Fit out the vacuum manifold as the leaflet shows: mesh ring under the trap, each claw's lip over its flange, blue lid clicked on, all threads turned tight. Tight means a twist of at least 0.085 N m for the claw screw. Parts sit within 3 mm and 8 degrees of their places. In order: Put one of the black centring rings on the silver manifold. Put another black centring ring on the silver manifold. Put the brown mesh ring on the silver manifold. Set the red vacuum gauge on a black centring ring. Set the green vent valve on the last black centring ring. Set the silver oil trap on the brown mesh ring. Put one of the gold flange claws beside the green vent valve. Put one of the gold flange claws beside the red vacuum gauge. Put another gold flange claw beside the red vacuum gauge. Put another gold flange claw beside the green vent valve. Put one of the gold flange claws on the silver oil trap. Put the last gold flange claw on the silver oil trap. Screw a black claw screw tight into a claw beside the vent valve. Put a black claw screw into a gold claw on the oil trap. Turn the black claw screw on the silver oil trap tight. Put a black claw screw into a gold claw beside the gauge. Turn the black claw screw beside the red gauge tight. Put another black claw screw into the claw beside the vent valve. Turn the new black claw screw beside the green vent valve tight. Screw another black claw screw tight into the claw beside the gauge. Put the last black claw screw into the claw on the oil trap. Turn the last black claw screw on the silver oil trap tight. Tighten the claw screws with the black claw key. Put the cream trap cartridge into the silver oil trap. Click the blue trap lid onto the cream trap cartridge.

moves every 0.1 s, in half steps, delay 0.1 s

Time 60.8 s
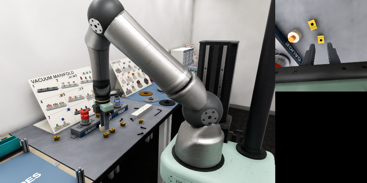C519 R459612447500600500560500420028e477493383

R500504500
hold
hold
R500518500500498500500
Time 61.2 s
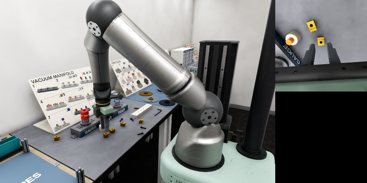C519 R459613447500600500560500420028e477493383

R501536501500496500500
R501540501
R500534500
R499522499
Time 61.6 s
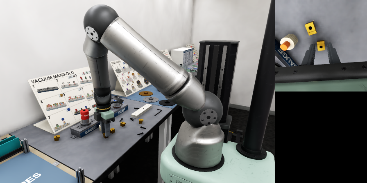C519 R459621447500600500561500421028e474497387

hold
R500500500
hold
R500500500500500500472
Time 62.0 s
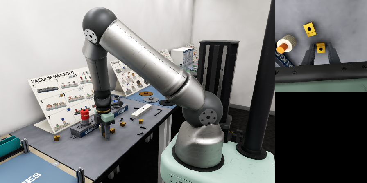C519 R459622447500600500561500421028e474498387

hold
hold
hold
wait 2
R500482500
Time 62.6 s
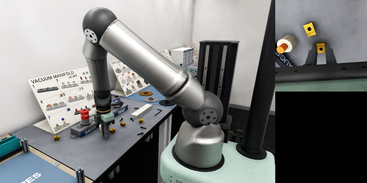C519 R459622447500600500561500421017e474497387

R500462500
R500438500
R500420500
R500412500
